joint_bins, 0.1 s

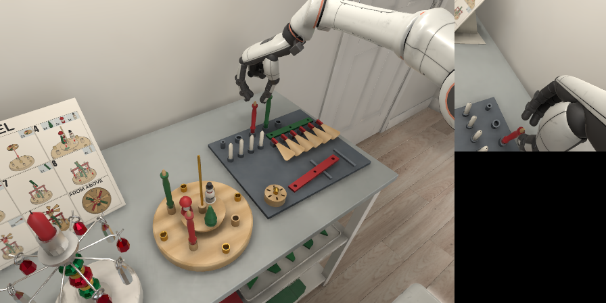R joints 14 30 68 11 68 -74, 769 -69 174, 0 0 -100, 87 50 0, 26, tips 21 43 177, 34 90 178, 9 90 178, -14 57 93, -30 55 84. Torso joints 395. Base. Camera 188 417 644, 61 -40 -68, -55 -84 1

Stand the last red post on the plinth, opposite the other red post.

128 128 133 132 122 126 47 128 128 128 128 128 128 128 128 128 128 128 128 128 128 128 128 128 128 128
